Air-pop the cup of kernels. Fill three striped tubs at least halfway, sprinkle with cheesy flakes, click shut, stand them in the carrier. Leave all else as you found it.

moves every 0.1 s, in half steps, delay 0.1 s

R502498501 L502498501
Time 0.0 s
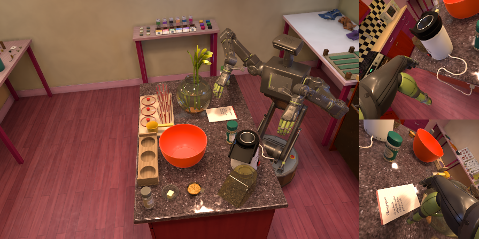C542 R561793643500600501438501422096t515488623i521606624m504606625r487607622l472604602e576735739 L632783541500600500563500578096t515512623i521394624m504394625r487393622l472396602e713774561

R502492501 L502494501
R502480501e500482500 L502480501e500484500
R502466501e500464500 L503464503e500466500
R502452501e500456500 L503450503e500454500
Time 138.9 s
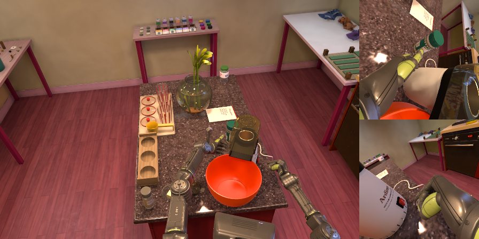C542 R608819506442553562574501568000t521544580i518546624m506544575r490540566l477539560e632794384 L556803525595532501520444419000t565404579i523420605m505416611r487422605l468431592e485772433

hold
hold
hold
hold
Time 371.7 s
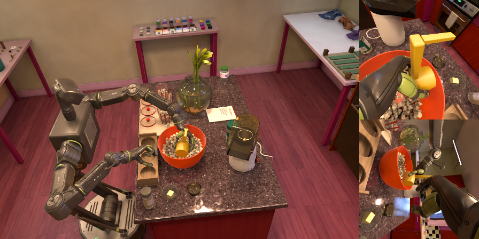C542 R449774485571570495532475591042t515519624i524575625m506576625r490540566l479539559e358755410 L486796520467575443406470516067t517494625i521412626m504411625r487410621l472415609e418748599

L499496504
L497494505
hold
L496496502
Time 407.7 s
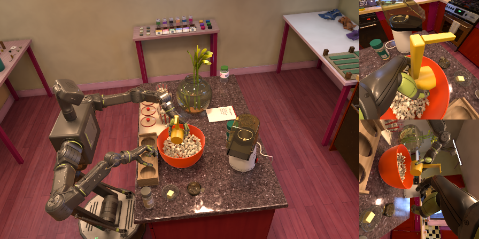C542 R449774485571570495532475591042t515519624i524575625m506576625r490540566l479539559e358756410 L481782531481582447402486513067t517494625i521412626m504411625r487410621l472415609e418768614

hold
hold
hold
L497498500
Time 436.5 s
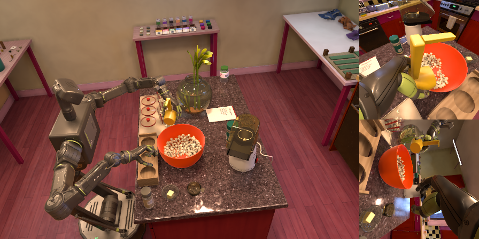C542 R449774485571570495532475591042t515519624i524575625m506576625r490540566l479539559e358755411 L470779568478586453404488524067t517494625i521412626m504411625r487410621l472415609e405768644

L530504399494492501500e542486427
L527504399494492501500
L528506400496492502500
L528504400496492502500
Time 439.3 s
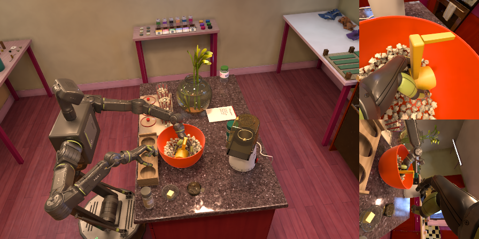C542 R449774485571570495532474591042t515519624i524575625m506576625r490540566l479539559e357755411 L484824533461574446408469525067t517494625i521412626m504411625r487410621l472415609e416785609

L495502553520516502500
L495500553522516500500
L495494545523512494500
L495486535526506487500
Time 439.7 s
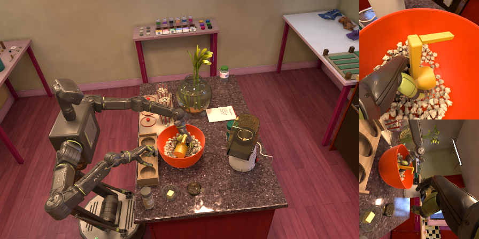C542 R449774485571570495532474591042t515519624i524575625m506576625r490540566l479539559e358755411 L483824544455581462411465530067t517494625i521412626m504411625r487410621l472415609e417781610

L496482524527504480500
L496482517526504474500
L496482509524502473500e501472520
L497484508526502474500e502470511
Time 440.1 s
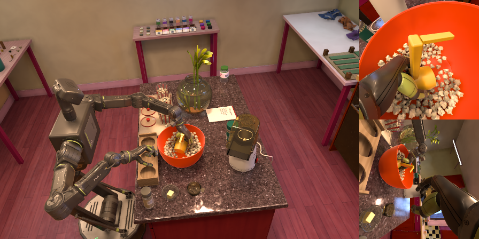C542 R449774485571570495532474591042t515519624i524575625m506576625r490540566l479539559e357755410 L483822551467592481408473527067t517494625i521412626m504411625r487410621l472415609e417777616

L497484508527500475500
L498484506529498476500
L499486504530496482500
L498486503532492486500
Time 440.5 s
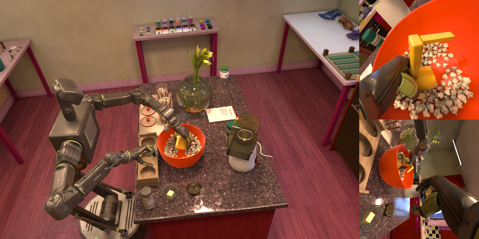C542 R449774485571570495532474591042t515519624i524575625m506576625r490540566l479539559e357755410 L484820553485599501404486523067t517494625i521412626m504411625r487410621l472415609e417771618

L499486504532490489500
L499482504532488493500
L500470507531488495500
L500458507528488495500
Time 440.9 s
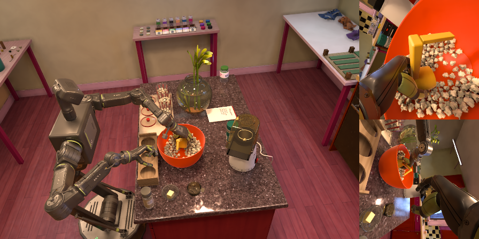C542 R449774485571570495532474591042t515519624i524575625m506576625r490540566l479539559e357755411 L484817555493597524401490513067t517494625i521412626m504411625r487410621l472415609e419766610

L499448504528492495500
L498444499531498497500
L497442493533502499500
L497442490534502497500
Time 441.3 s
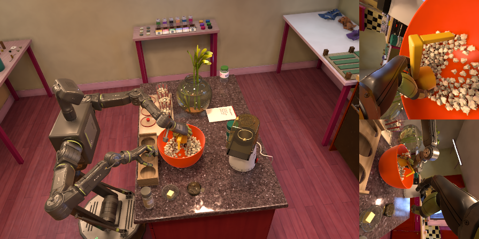C542 R449774485571570495532475591042t515519624i524575625m506576625r490540566l479539559e358755411 L485807556494590544401491505067t517494625i521412626m504411625r487410621l472415609e419759600

L496448492532504496500
L496460495524504497500e496492461
L498474499516502499500
L499488502
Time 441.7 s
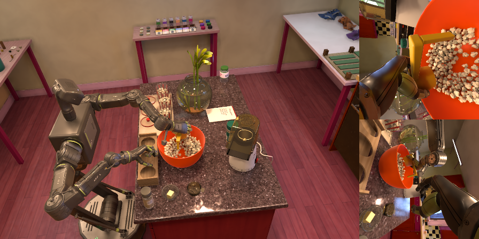C542 R449774485571570495532474591042t515519624i524575625m506576625r490540566l479539559e358755411 L485795554497577563400492505067t517494625i521412626m504411625r487410621l472415609e419754589

hold
hold
hold
hold
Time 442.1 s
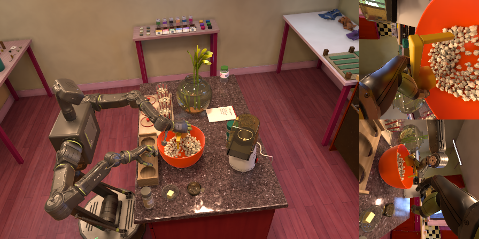C542 R449774485571570495532475591042t515519624i524575625m506576625r490540566l479539559e358755411 L485794554498575566400492505067t517494625i521412626m504411625r487410621l472415609e418754588

L496498502
L497498505
L497500508
hold
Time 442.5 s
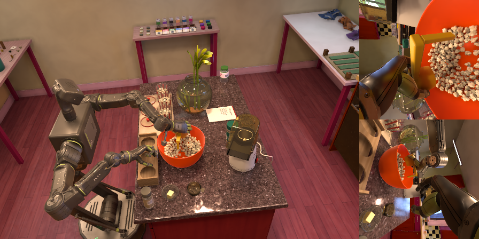C542 R449774485571570495532474591042t515519624i524575625m506576625r490540566l479539559e358755411 L485794554498575566400492505067t517494625i521412626m504411625r487410621l472415609e418754588

L496498502
hold
L497496500
L497484505496502499500
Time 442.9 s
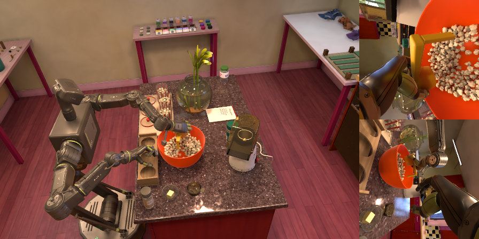C542 R449774485571570495532474591042t515519624i524575625m506576625r490540566l479539559e358755411 L485795555498575566400492505067t517494625i521412626m504411625r487410621l472415609e418754589

L498468510491506499500
L493452527487508501500
L485444543484510501500
L470456564487506501500
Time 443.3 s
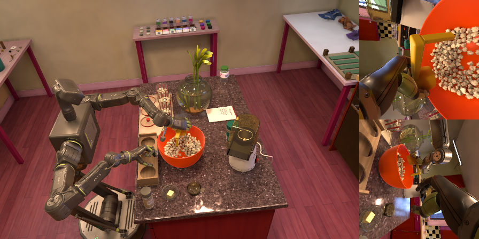C542 R449774485571570495532474591042t515519624i524575625m506576625r490540566l479539559e358755411 L485789557500579562401493509067t517494625i521412626m504411625r487410621l472415609e418751595

L457478582492500501500
L450492592494496501500e480496601
L446498594496494502500e472498603
L445500596497494500500e468500595
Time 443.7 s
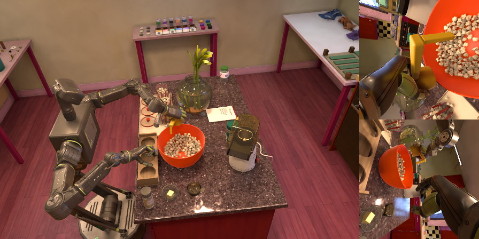C542 R449774485571570495532474591042t515519624i524575625m506576625r490540566l479539559e358755411 L477783573501583555401493512067t517494625i521412626m504411625r487410621l472415609e416749617

L445502596497494500500
L445502596
L447500597498496503500
L447500597498494503500
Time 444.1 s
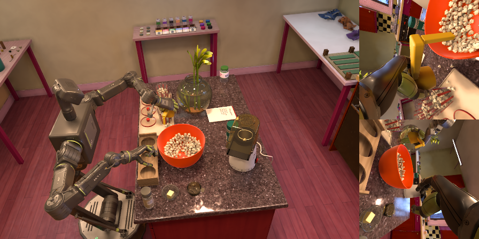C542 R449774485571570495532474591042t515519624i524575625m506576625r490540566l479539559e357755410 L465784593499584554401494509067t517494625i521412626m504411625r487410621l472415609e407750638

L445500596497494500500
L445500596497494500500e428508574
L448500595497494500500
L457502597496494502500
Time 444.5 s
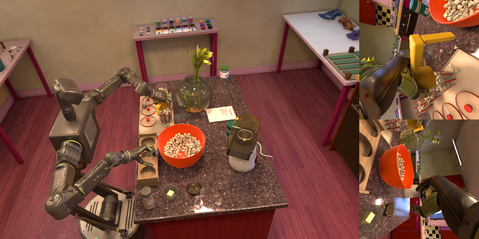C542 R449774485571570495532474591042t515519624i524575625m506576625r490540566l479539559e357755410 L454785614497586552400493505067t517494625i521412626m504411625r487410621l472415609e392753656

L466504601494494501500
L482506602492494501500
L495508604490494500500
L503508607489494502500
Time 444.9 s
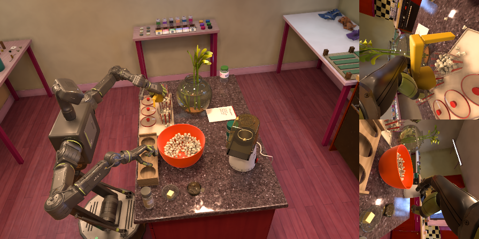C542 R449774485571570495532474591042t515519624i524575625m506576625r490540566l479539559e358755411 L447786636494588548400492501067t517494625i521412626m504411625r487410621l472415609e375757668

L505508608487494501500
L507508605486494500500
L507508598486494500500
L505506577481494499500
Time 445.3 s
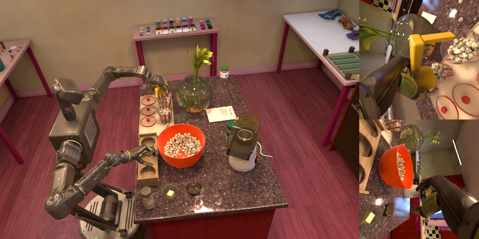C542 R449774486571570495532475591042t515519624i524575625m506576625r490540566l479539559e358755411 L448789659491592538400491497067t517494625i521412626m504411625r487410621l472415609e363761673

L503502551477492498500
L503500527471492499500
L502498511467494499500
L500496503477496498500
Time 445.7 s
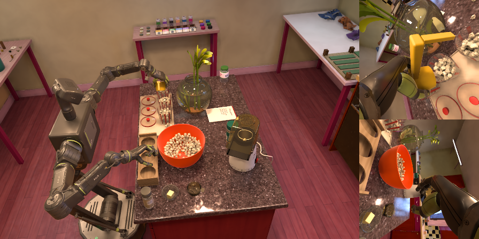C542 R449774486571570495532475591042t515519624i524575625m506576625r490540566l479539559e358755411 L450790671489597521401490494067t517494625i521412626m504411625r487410621l472415609e359762674

hold
L498496499498500499500
hold
L497498498
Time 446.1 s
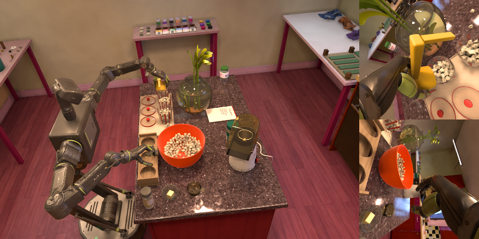C542 R449774486571570495532475591042t515519624i524575625m506576625r490540566l479539559e358755411 L450790671490599510401490493067t517494625i521412626m504411625r487410621l472415609e359762674

hold
hold
L499498502491498499500
L501500506477496498500e498496499
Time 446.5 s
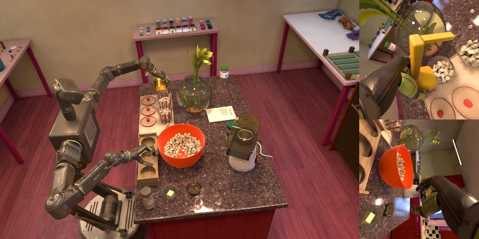C542 R449774486571570495532475591042t515519624i524575625m506576625r490540566l479539559e358755411 L450790671490599510401490493067t517494625i521412626m504411625r487410621l472415609e359762675

L501500508467494499500
L500500510463494496500
L501502513463494496500
L500500514465494495500
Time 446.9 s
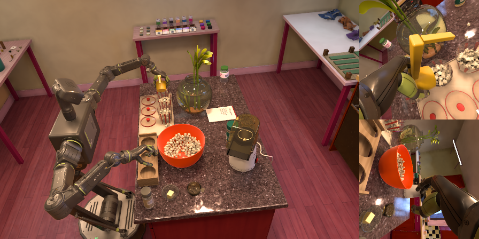C542 R449774486571570495532475591042t515519624i524575625m506576625r490540566l479539559e358755411 L451791672491599488401490492067t517494625i521412626m504411625r487410621l472415609e358762675

L501500513465492495500
L500502514465492495500
L498502513465494495500
L498502513465494495500
